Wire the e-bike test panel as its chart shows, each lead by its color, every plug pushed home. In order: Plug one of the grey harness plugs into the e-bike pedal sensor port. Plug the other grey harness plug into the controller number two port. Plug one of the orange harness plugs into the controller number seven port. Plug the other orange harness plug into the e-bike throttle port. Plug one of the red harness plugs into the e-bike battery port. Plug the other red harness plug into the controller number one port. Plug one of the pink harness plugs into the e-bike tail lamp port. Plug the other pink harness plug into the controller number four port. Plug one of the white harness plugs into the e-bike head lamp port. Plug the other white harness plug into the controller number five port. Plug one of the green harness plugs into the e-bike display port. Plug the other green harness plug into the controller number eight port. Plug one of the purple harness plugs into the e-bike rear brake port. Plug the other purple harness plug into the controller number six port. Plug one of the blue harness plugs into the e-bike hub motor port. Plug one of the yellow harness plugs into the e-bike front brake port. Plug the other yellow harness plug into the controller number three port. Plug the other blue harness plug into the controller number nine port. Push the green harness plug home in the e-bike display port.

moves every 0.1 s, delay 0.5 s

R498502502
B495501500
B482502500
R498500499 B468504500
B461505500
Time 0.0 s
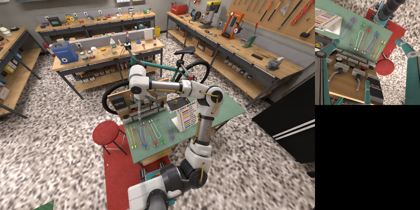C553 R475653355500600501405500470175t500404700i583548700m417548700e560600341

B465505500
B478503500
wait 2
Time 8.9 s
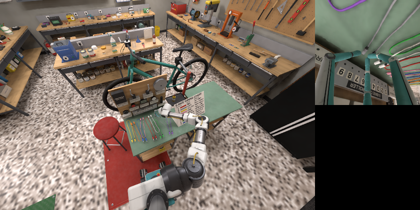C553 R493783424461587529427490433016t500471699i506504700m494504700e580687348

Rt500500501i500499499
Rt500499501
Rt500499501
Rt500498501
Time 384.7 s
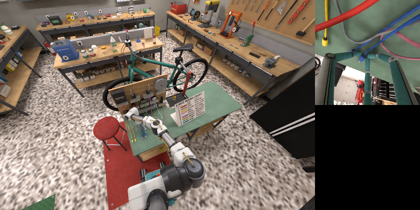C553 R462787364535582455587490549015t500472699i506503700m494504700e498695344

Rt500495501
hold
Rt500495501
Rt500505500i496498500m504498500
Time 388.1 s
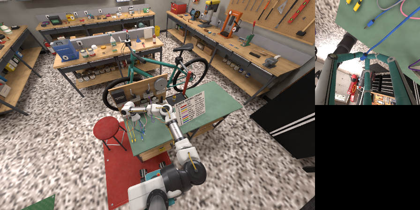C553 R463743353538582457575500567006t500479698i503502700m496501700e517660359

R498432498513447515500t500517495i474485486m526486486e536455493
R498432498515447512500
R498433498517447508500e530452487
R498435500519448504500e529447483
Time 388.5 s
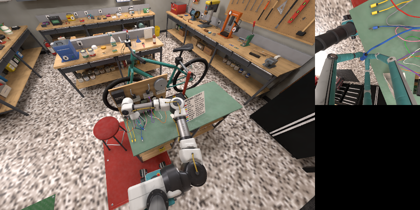C553 R462720354526595484527509596006t500479698i503502700m496501700e532645361

R498437502521449500500e527449481
R498438503522451497500
R499440505524453493500
R499440506525454490500
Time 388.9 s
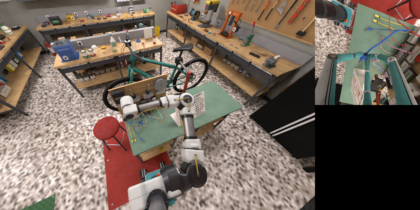C553 R461696355510599513464491593006t500479698i504502700m496501700e542632359

R499441507527456487500
R499441507528458485500
R499444507529462483500e521471481
R499448507528466482500e520473481
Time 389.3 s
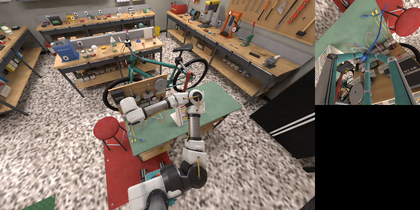C553 R460674358495591541419473552006t500479698i504502700m496501700e549620355

R498458506524474484500e516476483
R497470505518482488500
R497484504510490493500
hold
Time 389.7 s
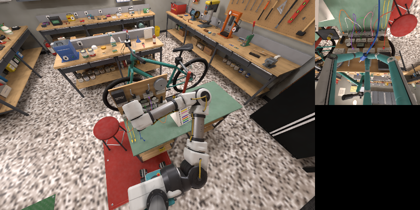C553 R459650362481573565402482492006t500479698i504502700m496501700e555613351

R498499502501499499500
hold
hold
hold
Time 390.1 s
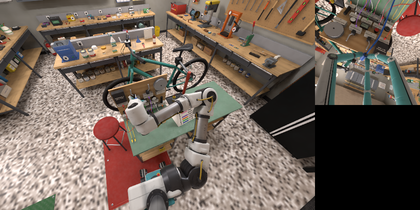C553 R459639364476562574405498470006t500479698i504502700m496501700e559609348

R497501501
R496501501
hold
hold
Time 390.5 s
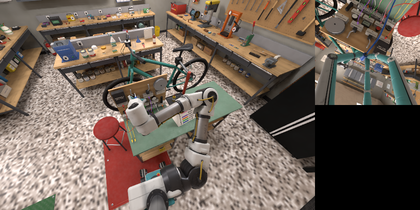C553 R459639364475562575405500469006t500479698i504502700m496501700e559609348

R497501501
hold
hold
hold
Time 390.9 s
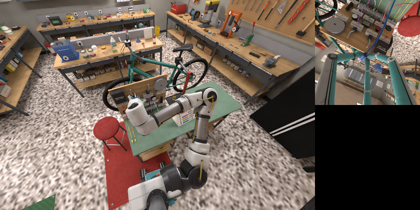C553 R459639364475562575405500469006t500479698i504502700m496501700e558609348

hold
hold
hold
hold
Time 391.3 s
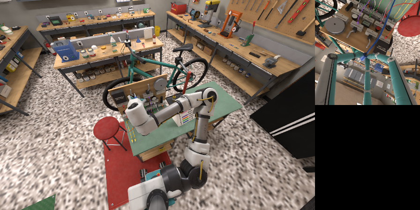C553 R459639364475562575405500469006t500479698i504502700m496501700e558609348

hold
hold
hold
hold
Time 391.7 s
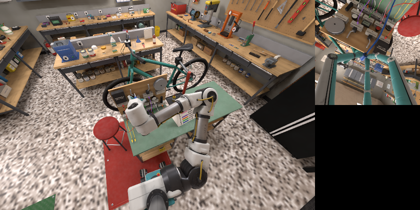C553 R459639364475562575405500469006t500479698i504502700m496501700e558609348

hold
hold
hold
hold
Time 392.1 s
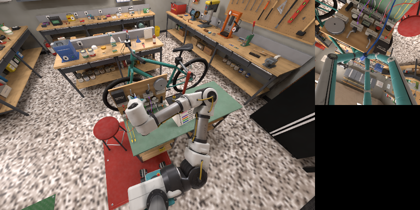C553 R459639364475562575405500469006t500479698i504502700m496501700e558609348

hold
hold
hold
hold
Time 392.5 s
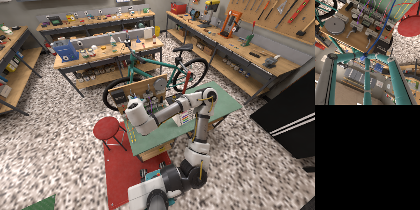C553 R459639364475562575405500469006t500479698i504502700m496501700e558609348

hold
hold
hold
hold
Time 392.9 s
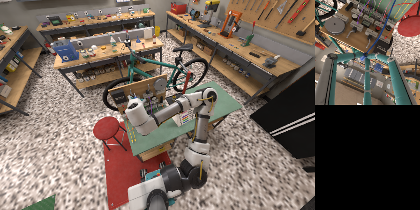C553 R459639364475562575405500469006t500479698i504502700m496501700e558609348

hold
hold
hold
hold
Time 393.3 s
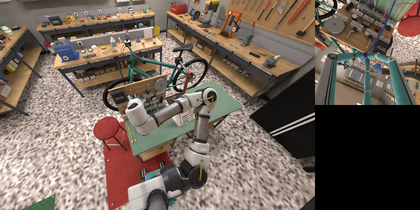C553 R459639364475562575405500469006t500479698i504502700m496501700e558609348

hold
hold
hold
hold
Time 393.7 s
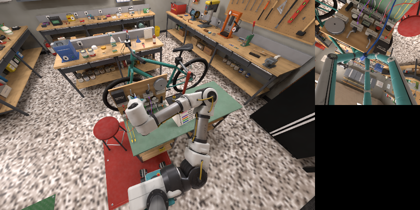C553 R459639364475562575405500469006t500479698i504502700m496501700e558609348

hold
hold
hold
hold
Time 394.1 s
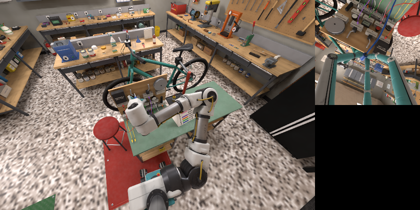C553 R459639364475562575405500469006t500479698i504502700m496501700e558609348

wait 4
R505501503499500500500
R514502506498500499500
R525502511497500499500
R532502516496500499500
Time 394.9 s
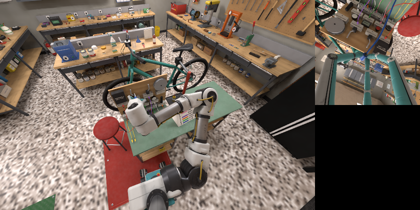C553 R459639364475562575405500469006t500479698i504502700m496501700e558609348

R535502518495500499500
R536503518495500498500
R536502516495500498500
R536502513495500498500e545506480
R537502511495500498500
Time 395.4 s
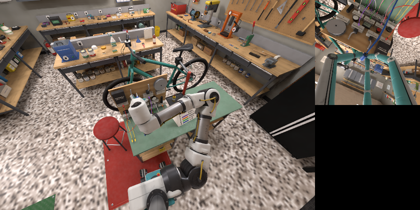C553 R465639366476563574405500469006t500479698i504502700m496501700e567612347

R538502509495500498500
R539502507495500498500
R540502507495501498500
R539503508495501498500
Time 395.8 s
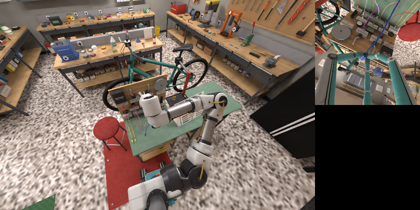C553 R478640371477568570405500469006t500479698i504502700m496501700e579618345

R536506511495500498500
R527516515495500498500
R517529519494500498500
R506540521494500498500e520516489
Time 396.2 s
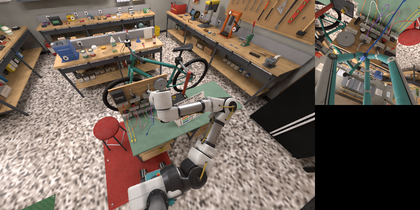C553 R491641373478572566405500469006t500479698i504502700m496501700e591622340

R499545522494500498500
R496546522495500498500
R496547523495500499500
R500548528496499499500
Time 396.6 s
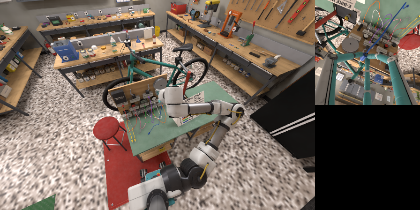C553 R504645378480577561405500469006t500479698i504502700m496501700e599628336

R504549533498498499500
R510550541499496500500
R513552547500495500500
R516553551500494500500e526524480
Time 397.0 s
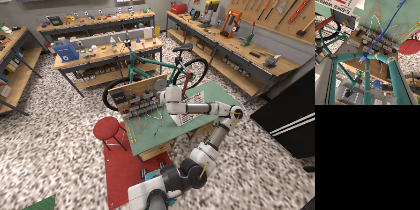C553 R504659383482581556405500469006t500479698i504502700m496501700e600635338

R516553552501494500500t500520494i470483484m529484484
R515554553501495500500t500523492i467481481m532482481
R513555554501496501500t500525491i464480478m535480479
R511556555502497501500
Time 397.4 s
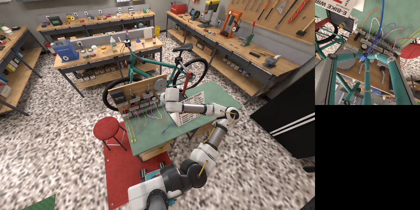C553 R506676395481582553406500466006t500479698i504502700m496501700e603644337

R508556553
R502551544
R495543535502499500500e501511499
R490530531e499506500
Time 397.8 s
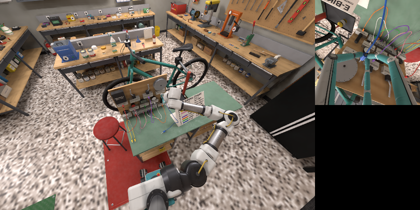C553 R512694412477582552408500460006t500479698i503502700m497501700e605652336

R487519530t500522493i468482482m531482482e496502503
R487510528t500517495i474485486m526486486e496499503
R488507524
R492504516
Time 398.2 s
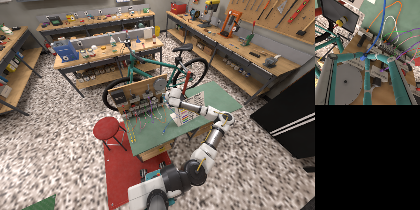C553 R514712428476582552409499458006t500479698i503502700m497501700e601658339

hold
hold
hold
hold
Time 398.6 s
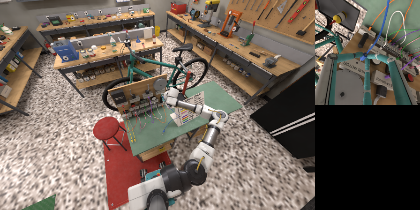C553 R511718437475581553409500458006t500479698i504502700m496502700e595658344

R498502502500500501500
R498502503501501501500t500520494i470483483m529484484
R498503506503503501500t500521493m530483483
R498503508504503501500i469482482
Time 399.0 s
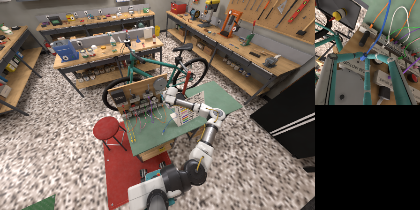C553 R510718440475581553409500458006t500479698i504502700m496502700e594658345

R496503509
R496501509
R495501509
R495501510
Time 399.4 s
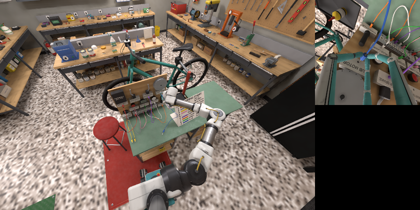C553 R509718441475580555409500459006t500479698i504502700m497502700e594659345

R494501512
R494501513
R494501513
R493500514t500524492i465481479m533481480
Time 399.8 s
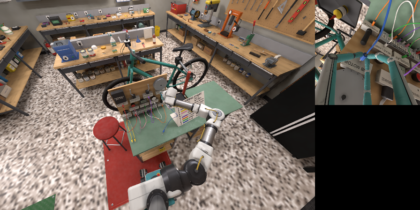C553 R509718444475578557408500460006t500479698i504502700m497502700e593660346

R493501515t500527490i461479476m537479477
R493501514t500530489i458477473m540477474
R492501516
R492501516
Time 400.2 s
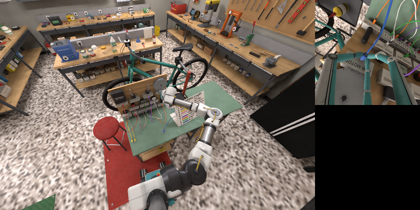C553 R507718447475578557408500461006t500479698i504502700m497502700e590660348

hold
R496501506
R497502503t500530489
R498502502
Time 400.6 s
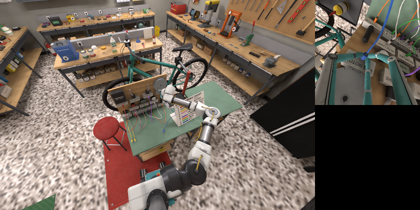C553 R506718451476579557408500461005t500480698i505501700m499502699e586660350

hold
hold
R497502503
hold
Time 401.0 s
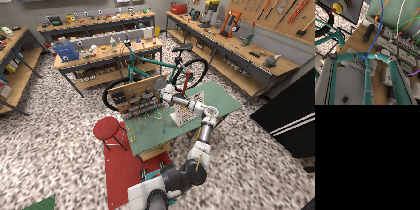C553 R505718451476579557408500461005t500480698i505501700m499502699e586660351

hold
hold
Rt500510496i474486486m521487488
Rt500491500i501502499m496501500
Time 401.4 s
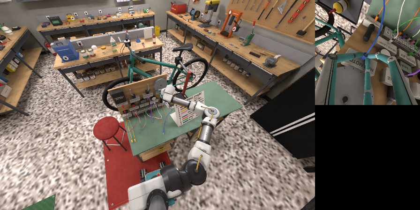C553 R506718450476578557408500461005t500480698i505502700m498502699e586660350

Rt500488500m496502500
Rt500488500
Rt500497501
Rt500504501
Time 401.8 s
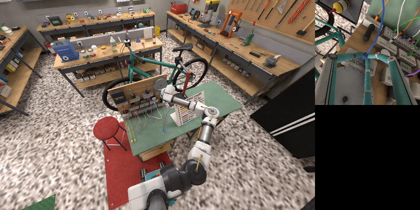C553 R505718450476578557408500461007t500478697i505501700m498501699e586660350

Rt500505501
Rt500502501
hold
hold
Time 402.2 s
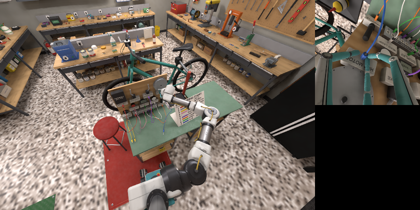C553 R506718450475578557408500461018t500467698i506503699m494503699e587660349

hold
hold
R499502502
hold
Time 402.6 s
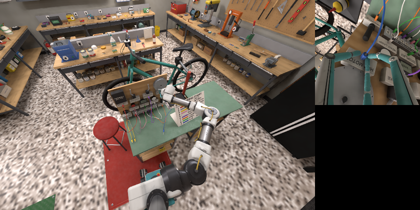C553 R506718450475578557408500460016t500471699i506503699m494503699e587660349

hold
R500497498
R502491493
R506484482
